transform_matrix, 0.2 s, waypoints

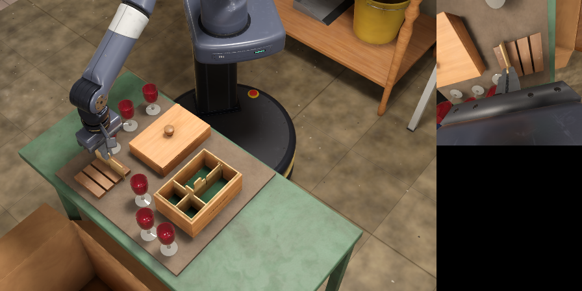R 484 -397 82, 0 0 -100, 62 -79 0, 3. Base. Camera 1408 -242 1260, -60 9 -79, 18 98 -2
matrix: 0.785 0.619 -0.003 0.484 0.619 -0.785 0.003 -0.397 0.000 -0.004 -1.000 0.082; gripper: 0.003
base: 0.000 0.000 0.000

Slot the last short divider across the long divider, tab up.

matrix: 0.785 0.619 -0.001 0.484 0.619 -0.785 0.002 -0.397 0.000 -0.002 -1.000 0.082; gripper: 0.000
